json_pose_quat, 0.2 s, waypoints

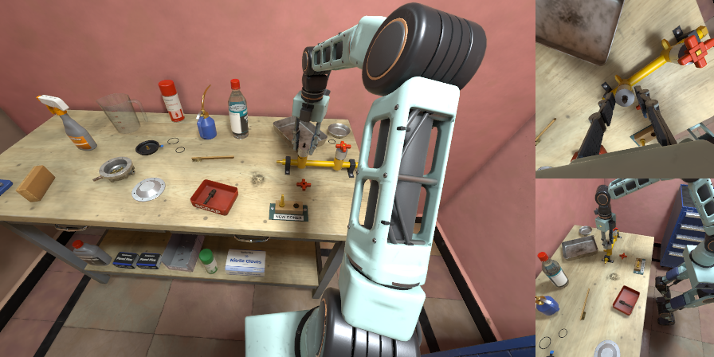R 593 -57 109, 0 0 -100, -51 -86 0, 45. Camera -1 128 590, 68 -6 -73, -9 -100 0
{"arm": {"position": [0.593, -0.057, 0.109], "rotation": [0.000, -0.965, 0.263, -0.002], "gripper": 0.045}}

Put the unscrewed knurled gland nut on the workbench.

{"arm": {"position": [0.593, -0.057, 0.108], "rotation": [0.000, -0.920, 0.392, 0.003]}}
